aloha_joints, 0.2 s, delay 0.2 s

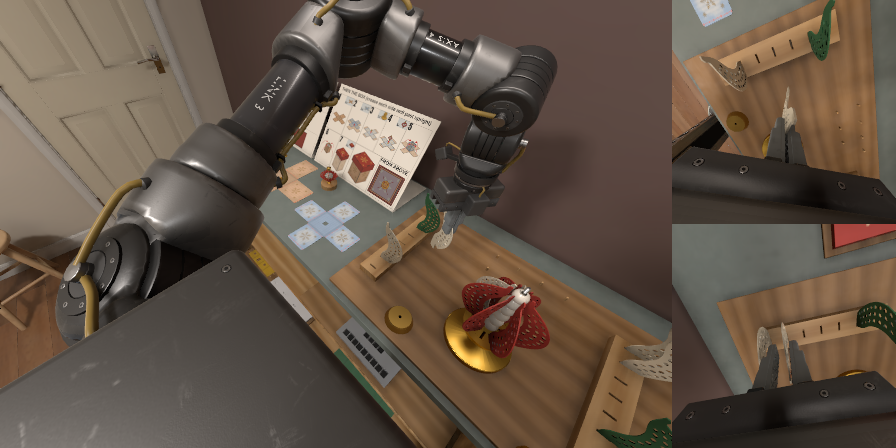R joints 113 21 -128 78 -65 27 58, 619 -262 153, 0 0 -100, -100 4 0, 16. L joints 116 18 -116 97 -69 23 42, 542 159 190, 0 0 -100, 81 -58 0, 1. Torso joints 757. Base. Camera 106 56 593, 48 50 -72, 72 -69 0
[2.032, 0.319, -2.031, 1.699, -1.211, 0.394, 0.730, 0.01, 1.968, 0.367, -2.240, 1.357, -1.136, 0.466, 1.005, 0.15, 0.757, 0.000, 0.000, 0.000]

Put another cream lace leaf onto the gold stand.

[2.122, 0.291, -2.046, 1.907, -1.109, 0.400, 0.113, 0.00, 1.967, 0.368, -2.240, 1.356, -1.134, 0.466, 1.004, 0.15, 0.757, 0.000, 0.000, 0.000]
